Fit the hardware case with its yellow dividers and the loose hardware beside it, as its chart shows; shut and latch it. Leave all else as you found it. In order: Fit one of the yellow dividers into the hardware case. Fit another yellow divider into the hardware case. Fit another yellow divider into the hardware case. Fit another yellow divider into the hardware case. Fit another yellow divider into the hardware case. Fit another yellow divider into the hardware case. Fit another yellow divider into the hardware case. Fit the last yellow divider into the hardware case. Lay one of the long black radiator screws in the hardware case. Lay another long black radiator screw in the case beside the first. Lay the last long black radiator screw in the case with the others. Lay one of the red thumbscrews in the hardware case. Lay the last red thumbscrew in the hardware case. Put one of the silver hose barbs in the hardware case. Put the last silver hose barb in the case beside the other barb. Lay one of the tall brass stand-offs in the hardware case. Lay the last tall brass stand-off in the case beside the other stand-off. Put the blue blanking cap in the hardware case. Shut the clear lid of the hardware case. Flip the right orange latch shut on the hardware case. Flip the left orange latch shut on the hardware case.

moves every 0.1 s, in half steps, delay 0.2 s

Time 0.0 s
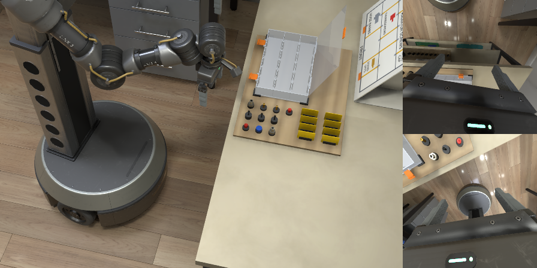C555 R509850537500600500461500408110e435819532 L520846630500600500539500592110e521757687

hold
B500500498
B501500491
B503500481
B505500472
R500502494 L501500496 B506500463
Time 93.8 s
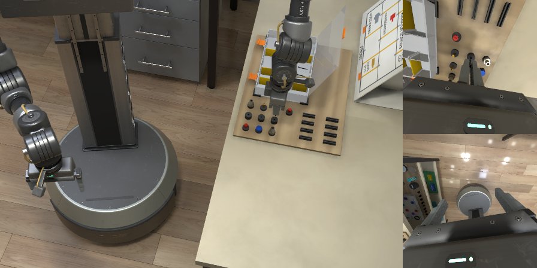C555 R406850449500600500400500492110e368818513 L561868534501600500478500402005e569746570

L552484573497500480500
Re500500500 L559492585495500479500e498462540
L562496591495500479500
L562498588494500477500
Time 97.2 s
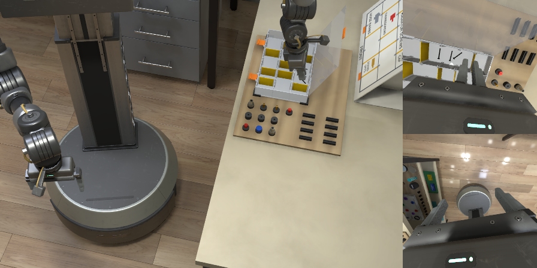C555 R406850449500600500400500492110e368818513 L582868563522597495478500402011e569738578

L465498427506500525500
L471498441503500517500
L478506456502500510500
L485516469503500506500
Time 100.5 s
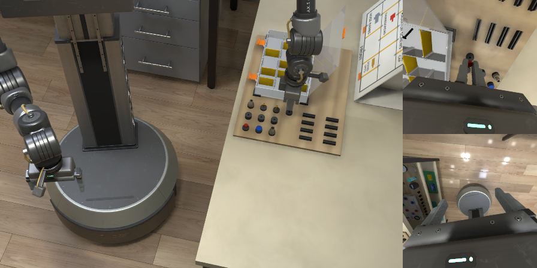C555 R406850449500600500400500492110e368818513 L572871542500600500478500402011e569746571

L499480555499500496500
L504494576499500496500
L507500596497500489500e498470534
L510498607496500485500
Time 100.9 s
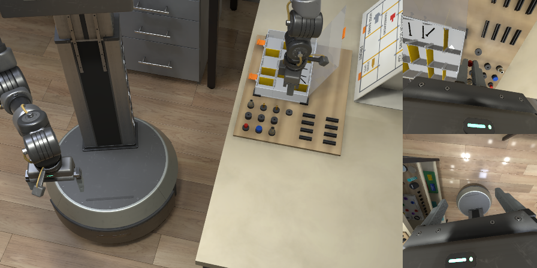C555 R406850449500600500400500492110e368818513 L572865550503600499478500402011e569739576

L511498614496500485500
L514498614497500486500
L516500613497500486500
L514500612497500486500
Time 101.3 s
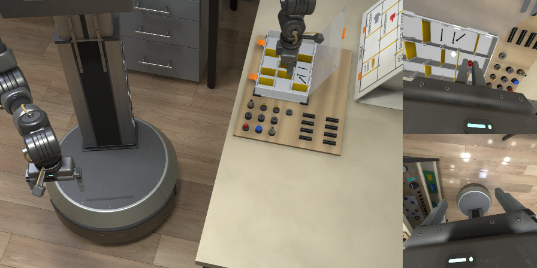C555 R406850449500600500400500492110e368819513 L574865572512599497478500402011e568733581

L514502603496500485500
L514506592496500485500
L511514575
L506524554499500496500
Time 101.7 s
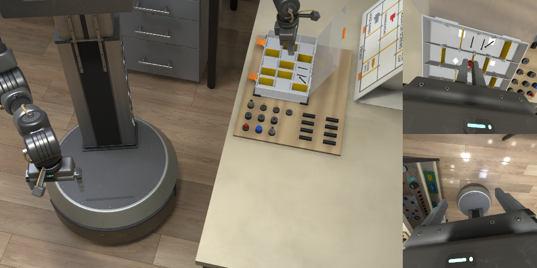C555 R406850449500600500400500492110e368819513 L577865593522597495478500402011e568735582

L503538528
L500546511e494556497
L499550501
L499548504
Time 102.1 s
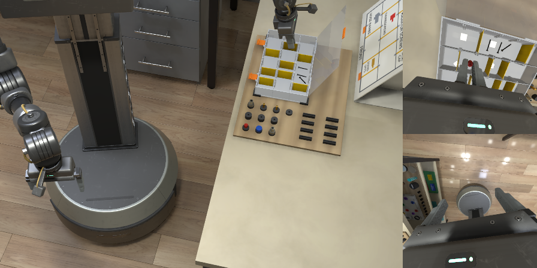C555 R406850449500600500400500492110e368818513 L578872602525597494478499402011e568749579

L497540497
L501522499
L500510497
hold
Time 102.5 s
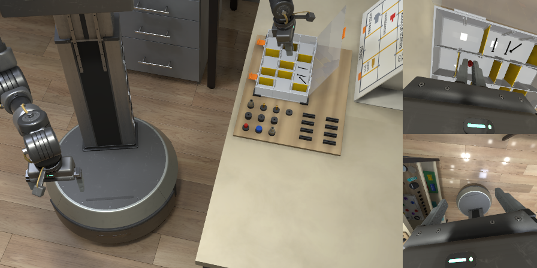C555 R406850449500600500400500492110e368818513 L578880603525597494478500402011e567756579

L500500500
hold
hold
L500500500500500500510
L499500499500500500505
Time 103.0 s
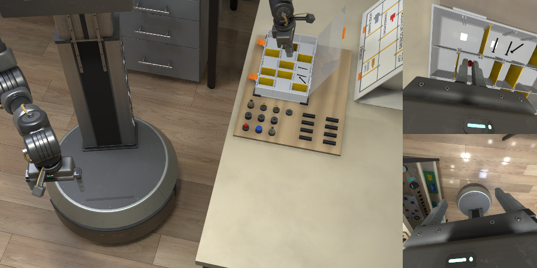C555 R406850449500600500400500492110e368818513 L578881603525597494478500402011e566757579

hold
hold
L500490500
L500476500
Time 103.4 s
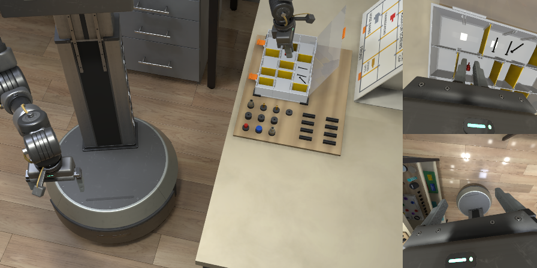C555 R406850449500600500400500492110e368818513 L578881603525597494478500402016e566757579

L500460500
L497448497
L488448480
L474458452500500503500
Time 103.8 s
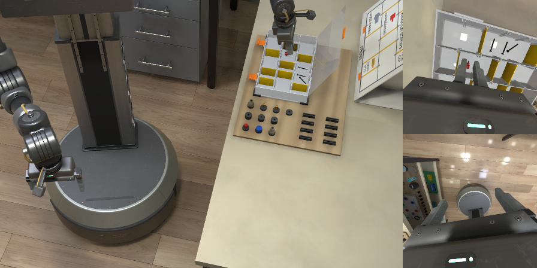C555 R406850449500600500400500492110e368818513 L578874603525597494478500402016e568750579

L459472427502500507503
L451486407502500510500
L445496399503500511500
L442500396503500511500
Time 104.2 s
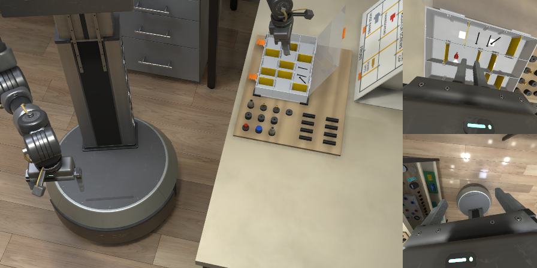C555 R406850449500600500400500492110e368818513 L571868590522598495478500402019e569739579

L443500398503500511500
L445498396502500510500
L445498396502500510503
L442500396503500511500
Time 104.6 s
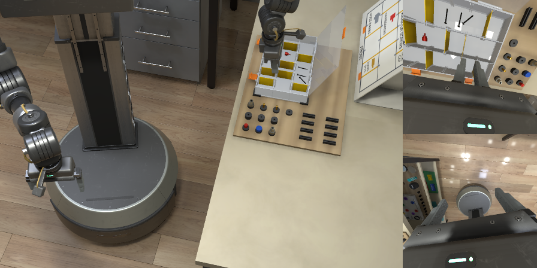C555 R406850449500600500400500492110e368818513 L560867569515599497478500402019e569737577

L442502396503500511505
L442502396503500511500
L443500398503500511500
L445502402503500511500
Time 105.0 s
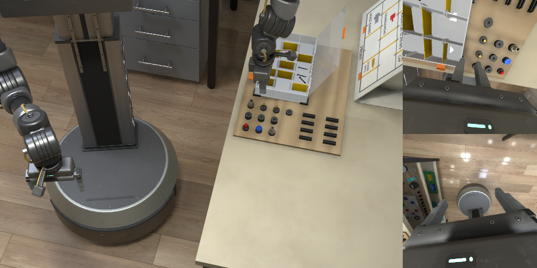C555 R406850449500600500400500492110e368818513 L548868548507600498478500402024e569744573

L451508410503500511500
L458518426
L471526447
L483530469
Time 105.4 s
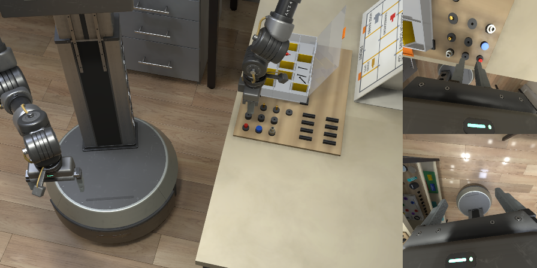C555 R406850449500600500400500492110e368818513 L539869530500600500478500402024e567755564

L493524487
L497512497
hold
L500500500
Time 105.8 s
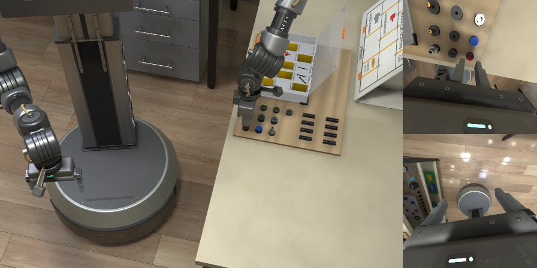C555 R406850449500600500400500492110e368818513 L536874526500600500478500402024e566761560

hold
L500502500
L500508500
L500516500
L500526500
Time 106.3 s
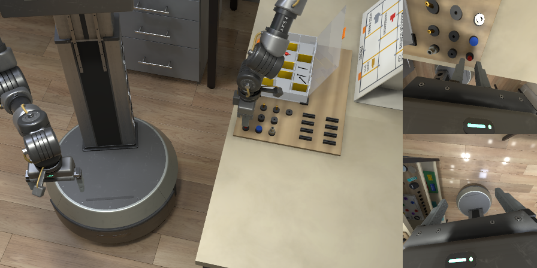C555 R406850449500600500400500492110e368818513 L536874526500600500478500402024e566761560

L500532500e494518486
L500528500
L500520500
hold
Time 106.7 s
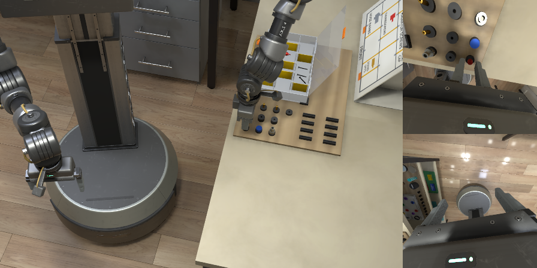C555 R406850449500600500400500492110e368819513 L536880526500600500478500402024e565764558

hold
hold
L500500500500500500476
hold
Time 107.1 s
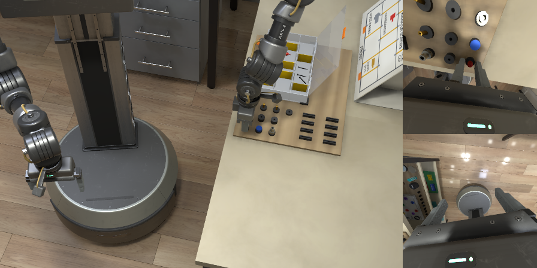C555 R406850449500600500400500492110e368818513 L536881526500600500478500402024e565765558

hold
hold
hold
hold
hold
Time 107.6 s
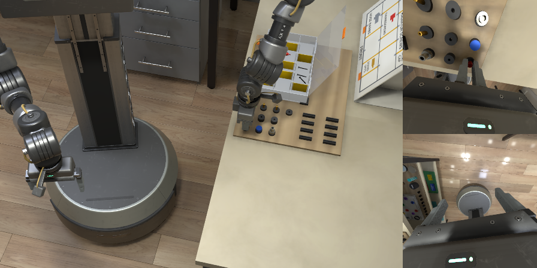C555 R406850449500600500400500492110e368818513 L537881526500600500478500402011e565765558

hold
L499486499
L500468500
L504446507
L510430521
L523434542500500497500
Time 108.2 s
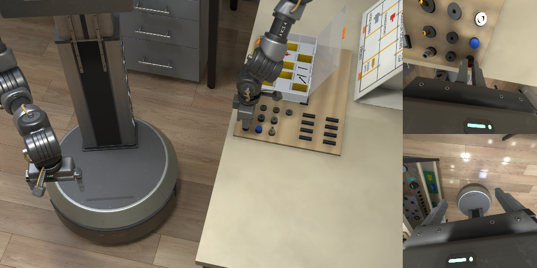C555 R406850449500600500400500492110e368818513 L537876526500600500478500402011e566761559

L535450562500500494500
L546472581498500490500
L554488591497500489500
L556496597497500489500
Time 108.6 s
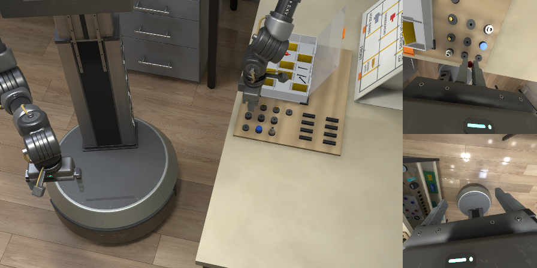C555 R406850449500600500400500492110e368818513 L543865537504600499478500402011e569749569

L557498600498500490500
L555498598498500490500
L558500598497500489500
L556500597497500489500
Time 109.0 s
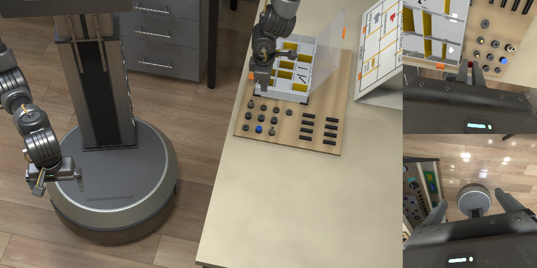C555 R406850449500600500400500492110e368818513 L554865557511599498478501402011e569738576

L558500598497500489500
L556500597497500489500
L555500595497500489500
L549502587497500489500
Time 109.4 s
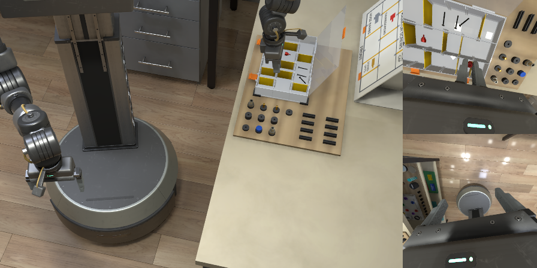C555 R406850449500600500400500492110e368818513 L566865576519598496478500402011e569734578

L542506574497500492500
L532516556498500493500
L523526539
L512538522
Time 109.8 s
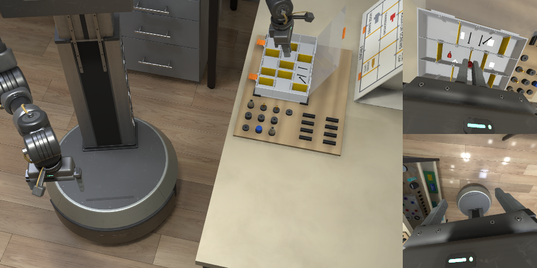C555 R406850449500600500400500492110e368818513 L574866591524597495478500402011e569737579

L504544510
L500548503
L500546500
L499536499
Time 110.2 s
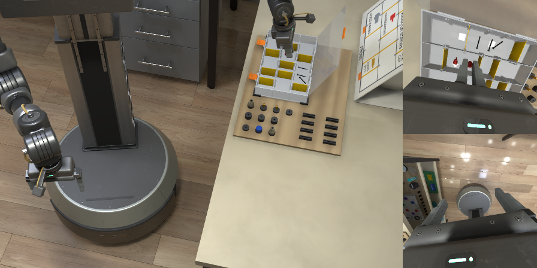C555 R406850449500600500400500492110e368818513 L576874595525597494478500402011e568746579

L499524499
hold
hold
hold
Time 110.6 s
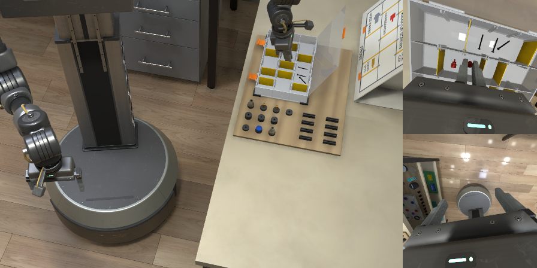C555 R406850449500600500400500492110e368818513 L576881595525597495478500402011e567754578

L500500500500500500510
L500500500500500500505
hold
hold
hold
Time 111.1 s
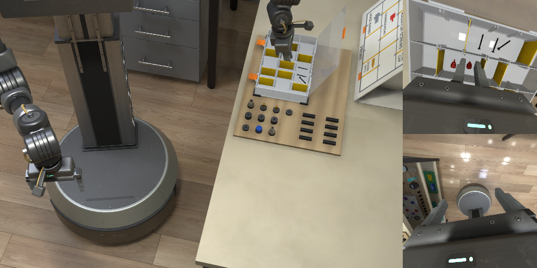C555 R406850449500600500400500492110e368818513 L576880595525597495478500402021e567754578

hold
L500498500
L500486500
L500472500
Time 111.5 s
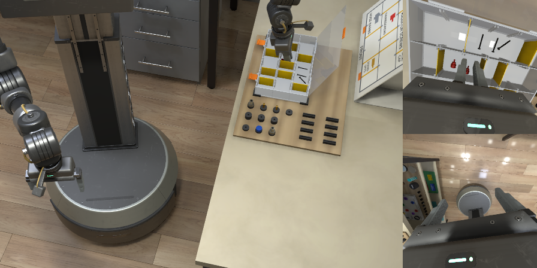C555 R406850449500600500400500492110e368818513 L576880595525597495478500402016e567754578

L499456499
L494448494
L483452478500500503500
L467462457500500506503
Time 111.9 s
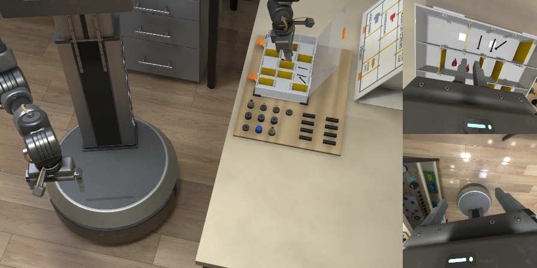C555 R406850449500600500400500492110e368818513 L576874594525597495478500402016e568746579

L450478434502500510500
L438490420503500514505
L434496413503500517500
L432498412503500517500
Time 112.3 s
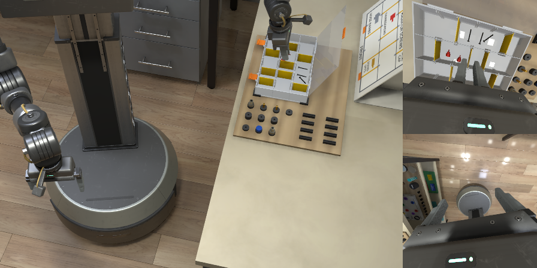C555 R406850449500600500400500492110e368818513 L569868585521598495478500402021e569738578

L432500412504500515500
L432500412504500515505
L434502413503500517500
L437506419503500517500
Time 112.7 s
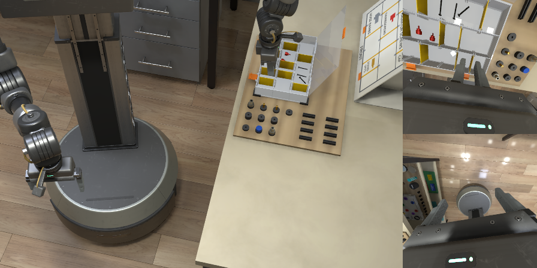C555 R406850449500600500400500492110e368818513 L555867567510599498478500402026e569738576

L447514431503500514500
L461522445
L475528465
L486528483
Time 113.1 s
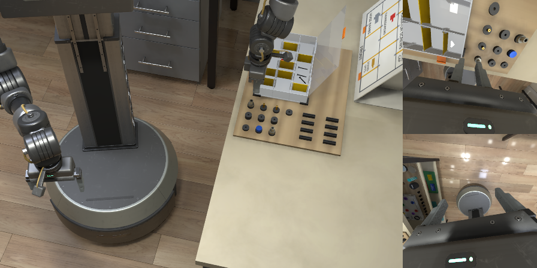C555 R406850449500600500400500492110e368818513 L545869553501600500478500402026e569744574

L494518494
hold
hold
hold
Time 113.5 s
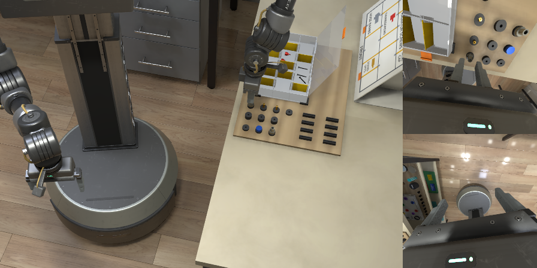C555 R406850449500600500400500492110e368818513 L541874548500600500478500402026e568751571

L500506500
L500514500
L499522499
L500524500
L499522501e497516486
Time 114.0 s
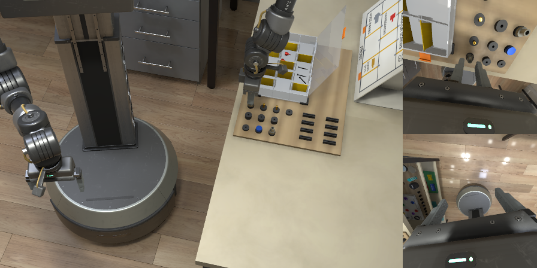C555 R406850449500600500400500492110e368818513 L541875548500600500478500402026e568752570

L499514501
L500506497
hold
hold
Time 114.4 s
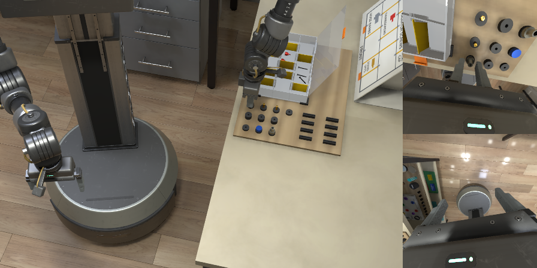C555 R406850449500600500400500492110e368818513 L541879548500600500478500402026e568755568

L499500501500500500474
hold
L500500500
hold
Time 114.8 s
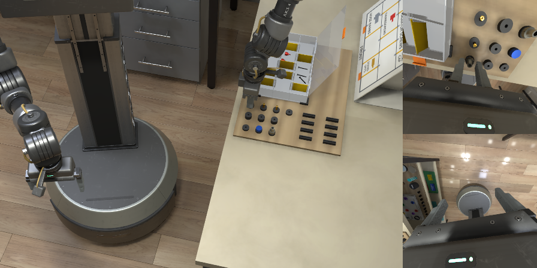C555 R406850449500600500400500492110e368818513 L541880548500600500478500402015e568755568

hold
hold
L500484500
L500468503
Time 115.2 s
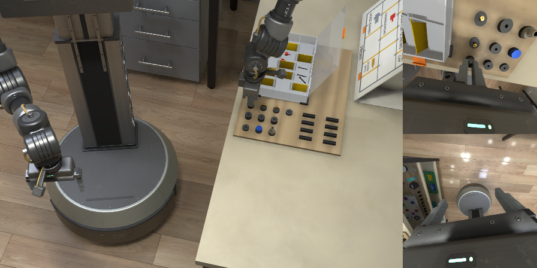C555 R406850449500600500400500492110e368818513 L541880548500600500478500402010e568755568

L503444511
L507430524
L516436549
L525454575
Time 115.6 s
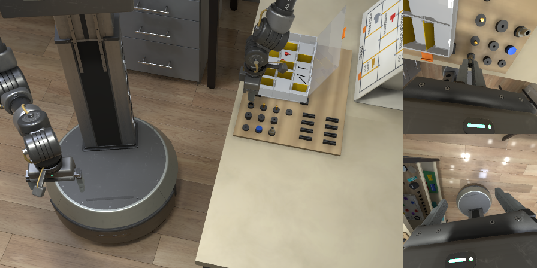C555 R406850449500600500400500492110e368818513 L542870551500600500478500402010e569746572

L534476594
L537490603
L537498608
L540498611
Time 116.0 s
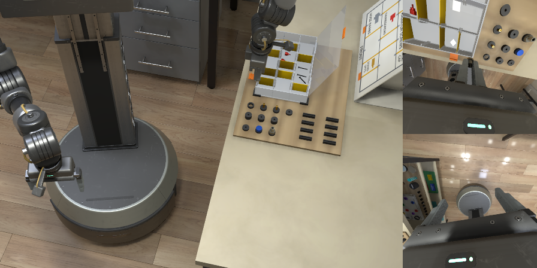C555 R406850449500600500400500492110e368818513 L548864568500600500478500402010e569735578

L538498610
L537498608
L537500611
L537500608
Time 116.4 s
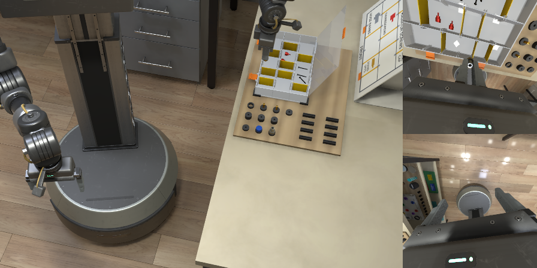C555 R406850449500600500400500492110e368818513 L555864587500600500478500402010e568732580

L535502601
L532506590
L525514572
L518524554
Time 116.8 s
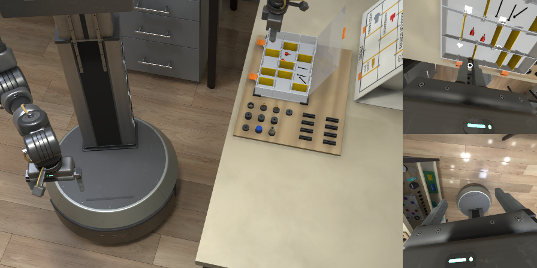C555 R406850449500600500400500492110e368818513 L562864608500600500478500402010e568737580

L510536530
L504546513
L500550503
L499548499
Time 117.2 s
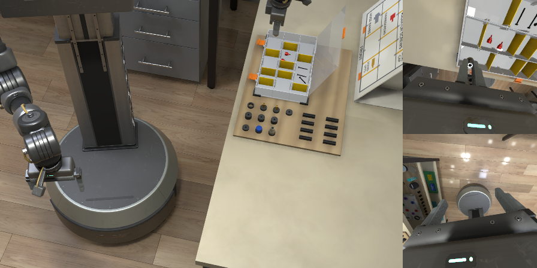C555 R406850449500600500400500492110e368818513 L565871617500600500478500402010e567751581

L499536499e493530507
L500524500
hold
L499504499
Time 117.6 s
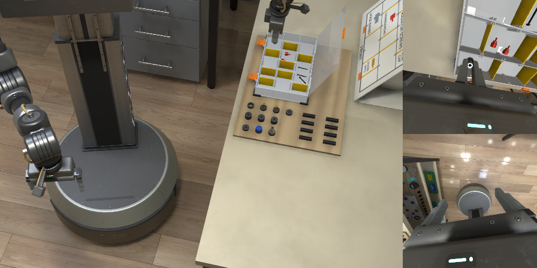C555 R406850449500600500400500492110e368818513 L565878617500600500478500402010e566758582

hold
hold
L500500500500500500510
L500500500500500500505
hold
